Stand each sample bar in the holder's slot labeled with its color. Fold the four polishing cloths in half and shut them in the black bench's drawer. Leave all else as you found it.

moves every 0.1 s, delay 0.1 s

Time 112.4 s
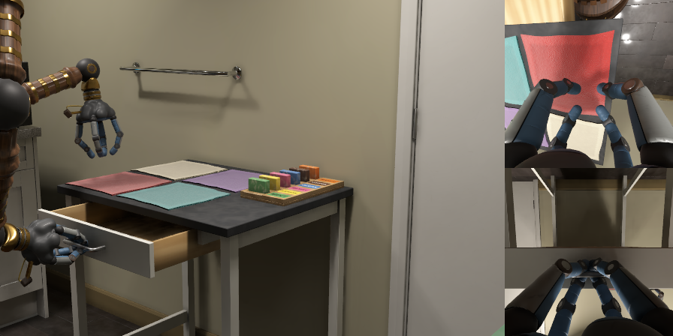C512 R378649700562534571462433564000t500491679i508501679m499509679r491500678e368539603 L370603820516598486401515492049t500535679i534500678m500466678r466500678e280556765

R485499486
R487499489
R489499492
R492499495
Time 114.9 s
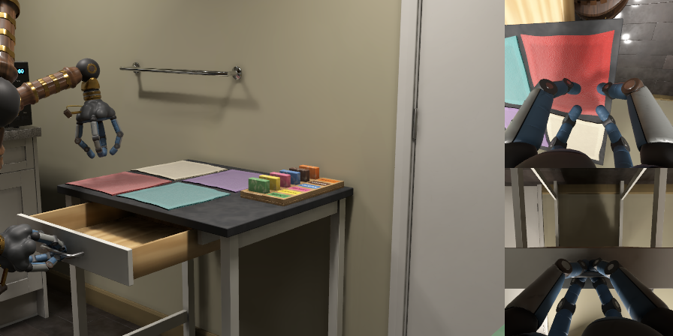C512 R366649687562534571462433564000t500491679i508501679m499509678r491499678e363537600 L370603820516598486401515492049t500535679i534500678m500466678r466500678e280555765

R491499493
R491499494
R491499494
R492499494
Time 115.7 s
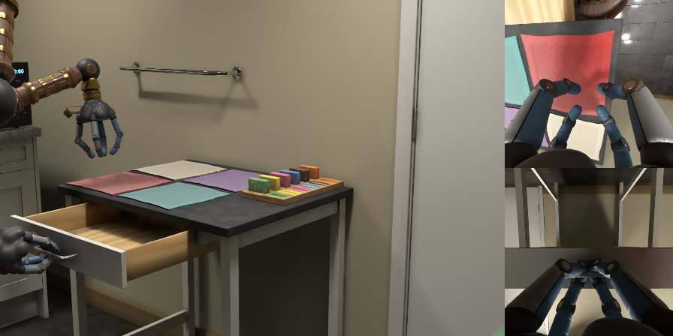C512 R363649683562534571462433564000t500491679i508501679m499509678r491499678e362537600 L370603820516598486401515492049t500535679i534500678m500466678r466500678e280555765

R491499494
R491499493
R491499493
R492499494
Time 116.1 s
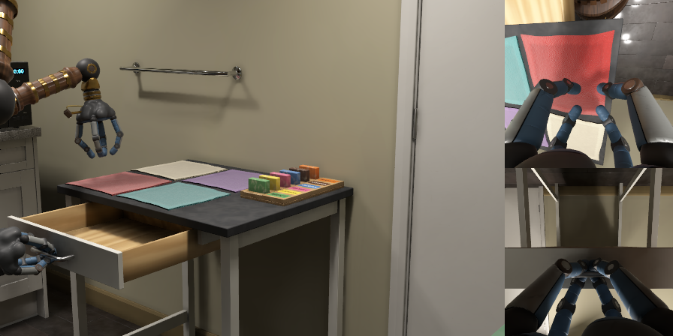C512 R361649681562534571462433564000t500491679i508501679m499509678r491499678e361537599 L370603820516598486401515492049t500535679i534500678m500466678r466500678e280555765

R492499494
R492499494
R493499495
hold
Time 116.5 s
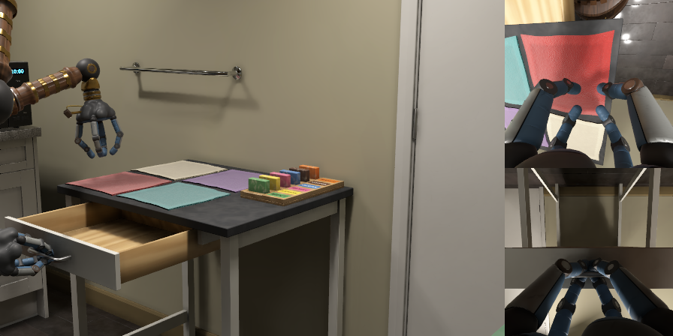C512 R360649680562534571462433564000t500491679i508501679m499509678r491499678e361536599 L370603820516598486401515492049t500535679i534500678m500466678r466500678e280555765

hold
R495499498
R499499500
hold
hold
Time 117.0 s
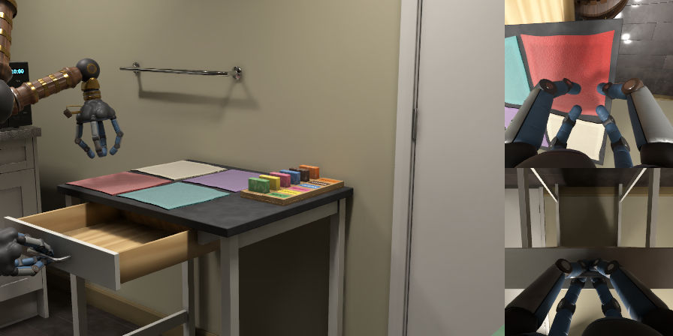C512 R360649680561534571462433564000t500491679i508501679m499509678r491499678e361536599 L370603820516598487401515492049t500535679i534500678m500466678r466500678e280555765

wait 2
R499500500
Rr538501467
Rt500529478i459498465
Ri460498464m499462466r537502467
Rt500521484i470497475m499470476r529502477
Rt500506495i491498493m498491493r508502494
Rt500494500i507498500m498505500r494503501
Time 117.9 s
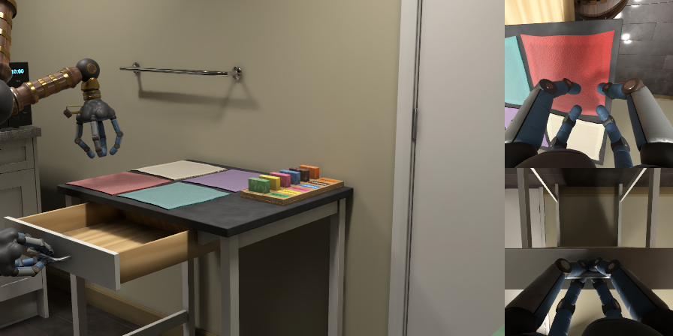C512 R360649680562534571462433564000t500491678i509501678m499510678r490500678e361537599 L370603820516598486401515492049t500535679i534500678m500466678r466500678e280555765

Rt500489500i512499501m498511501r488502501
Rt500485500i516499501m499515501r484502501
R499499500t500484501i517500501m500517501r483500501
Rt500484500i517500500m501517500r483500500
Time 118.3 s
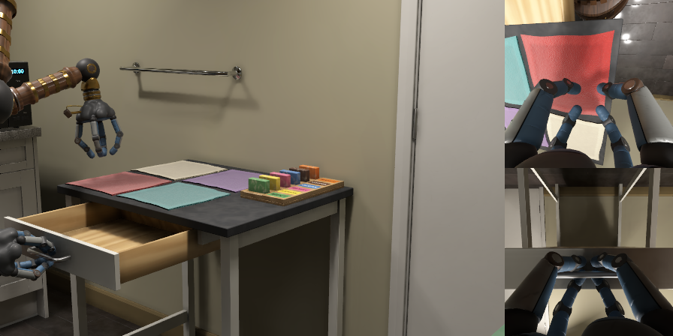C512 R360649680562534571462433564026t500477678i522500679m497522679r477502679e361536599 L370603820516598487401515492049t500535679i534500678m500466678r466500678e280555765

Ri512500500r489499500
Rt500495500m501506500
Rr499499500
Ri501500500m501500500
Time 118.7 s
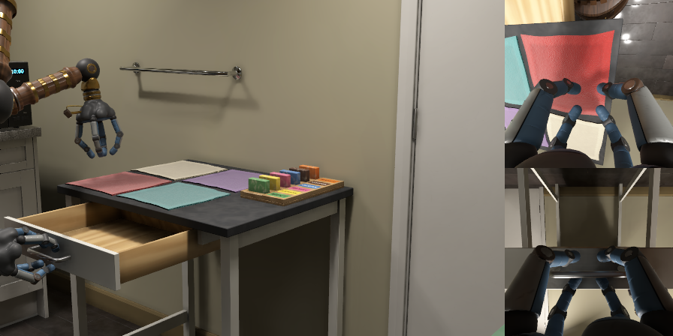C512 R360649680562534571462433564052t500464679i536500679m499536679r464501679e361536599 L370603820516598486401515492049t500535679i534500678m500466678r466500678e280555765

Ri499500500
Rt500501500
Rm501499500r501499500
hold
R498499499
R494498496
R490496492
R489495489 L499500500
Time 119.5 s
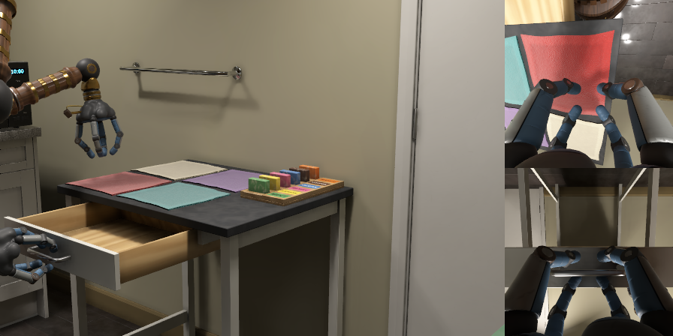C512 R359648679562534571462433564050t500465679i535500679m500535679r465500679e360536599 L370603820516598486401515492049t500535679i534500678m500466678r466500678e280555765

R489495488
R489492488 L499500500
R489489488499500500500 L499500499
R490484490498500501500 L499501499
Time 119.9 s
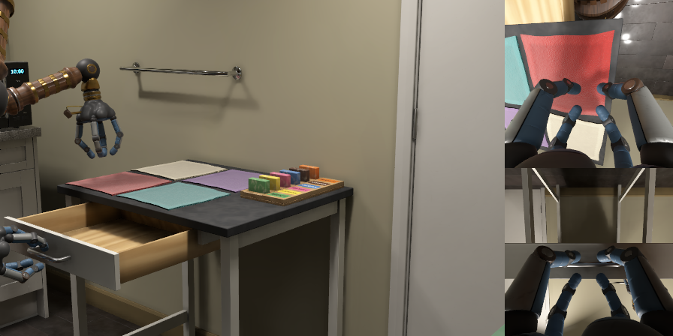C512 R354645674562534571462434565050t500465679i535500679m500535679r465500679e359535596 L370603820516598486401515492049t500535679i534500678m500466678r466500678e280555765

R493478493498500502500
R497471497497500503500 L499500500
R500466500496500504500 L499501500
R501462502495500504500
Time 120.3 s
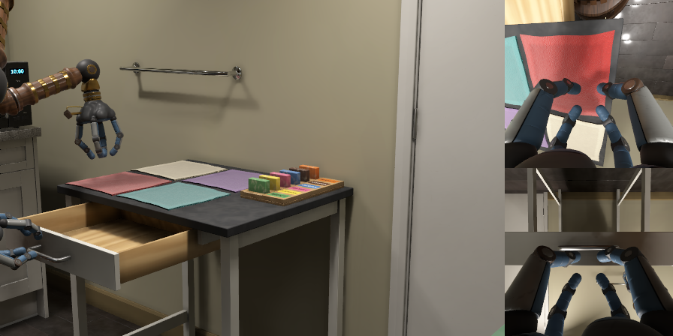C512 R352635671560540569465435568050t500465679i535500679m500535679r465500679e362527588 L370604820516598486401515492049t500535679i534500678m500466678r466500678e280555765

R502460504495499504500 L499501499
R505464510495499505500 L499501499
R509471516495500506500
R513478524494500507500 L499501500
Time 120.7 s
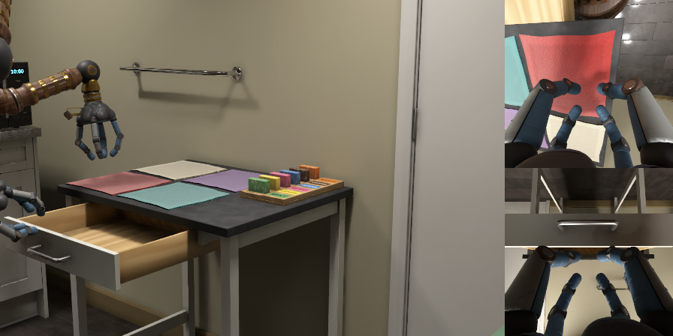C512 R354620674556551565470439573050t500465679i535500679m500535679r465500679e369514578 L370604819516598486401515492049t500535679i534500678m500466678r466500678e280555765

R517484530493499507500 L500501500
R518487533493499508500 L499501500
R518487533494499508500 L499501500
R518487534494499508500 L499501499
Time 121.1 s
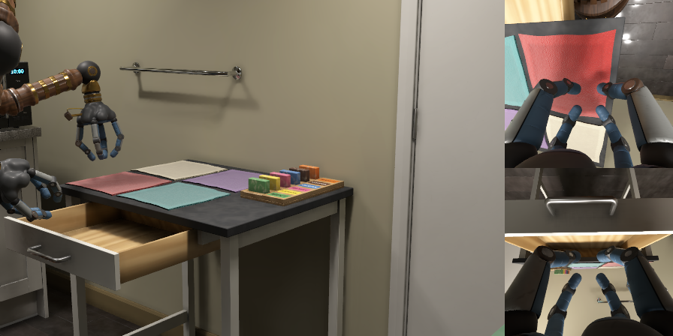C512 R362613687549564559477444580050t500465679i535500679m500535679r465500679e375509576 L371605819516598487401515492049t500535679i534500678m500466678r466500678e280556765

R519487535493500508500e523507512 L499501499
R519487534493500509500 L499501499
R518487534493499509500 L499501500
R518487534493499508500e529513524 L499501500
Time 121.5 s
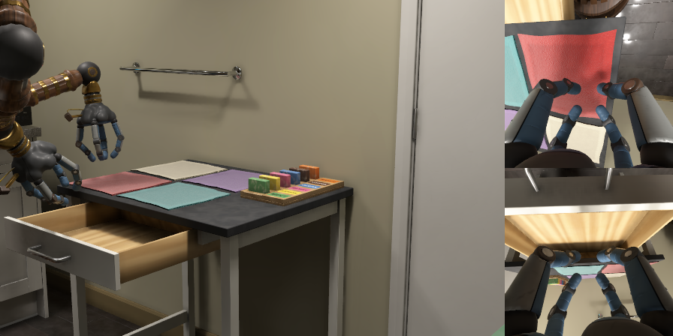C512 R370608702539576552483450585050t500465679i535500679m500535679r465500679e384511580 L371606819516598487401515492049t500535679i534500678m500466678r466500678e280556765

R518487534493500508500e530515528 L498501499
R518488534492500509500e528516530 L498501499
R517488534493500509500e525516531 L499501499
R516489534493499508500e522517533 L499501500
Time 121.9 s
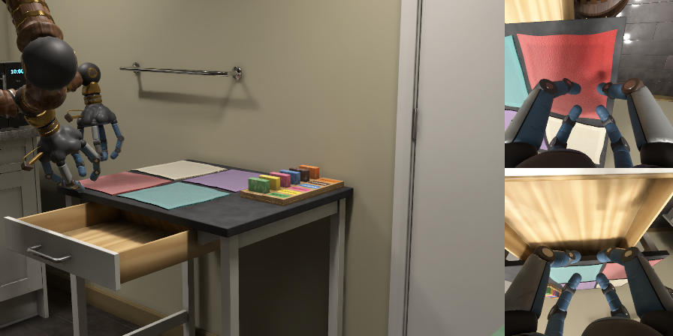C512 R378603717528586544489458590050t500465679i535500679m500535679r465500679e397517592 L371606819516598487401515492049t500535679i534500678m500466678r466500678e279556764

R515492535493499507500e518519535 L499501500
R512495537494499507500e513522538 L499501500
R510498538495499507500e509523539 L499501499
R510500539496499506500e505523540 L499501499
